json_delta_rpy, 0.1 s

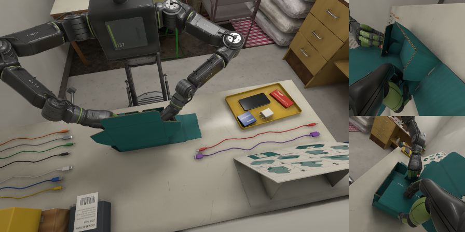R 472 -125 110, 1 14 -99, 7 99 14, 42, tips 15 18 124, 23 74 126, 7 76 126, -9 40 66, -22 39 60. L 512 98 37, 54 -1 -84, 0 100 -1, 0, tips 18 -43 103, 19 -57 108, 6 -45 62, -10 -43 56, -22 -41 51. Base. Camera 870 105 755, -52 5 -85, 17 98 -5

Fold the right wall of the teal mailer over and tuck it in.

{"right": {"position": {"x": 0.8, "y": 3.3, "z": -10.9}, "grip": 0.38, "thumb": {"thumb_x": 0.0, "thumb_y": 4.5, "thumb_z": -0.9}, "index": {"index_x": 0.0, "index_y": -2.1, "index_z": -1.0}, "middle": {"middle_x": -1.0, "middle_y": -2.1, "middle_z": -1.0}}}
